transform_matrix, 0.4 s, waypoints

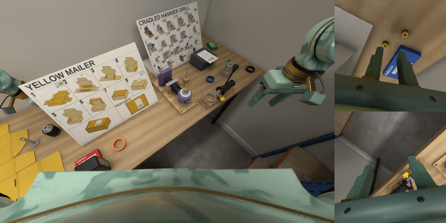R 346 -325 219, 0 0 -100, 0 100 0, 61. L 455 523 69, 21 -18 -96, 62 79 -1, 25. Base. Camera 115 -1 555, 51 -1 -86, -1 -100 0
right matrix: -1.000 0.001 0.003 0.346 0.001 1.000 0.005 -0.325 -0.003 0.005 -1.000 0.219; gripper: 0.061
left matrix: -0.758 0.616 0.214 0.455 0.589 0.788 -0.182 0.523 -0.281 -0.012 -0.960 0.069; gripper: 0.025
base: 0.000 0.000 0.000

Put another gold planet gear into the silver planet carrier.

left matrix: -0.751 0.625 0.214 0.467 0.597 0.781 -0.185 0.502 -0.283 -0.011 -0.959 0.031
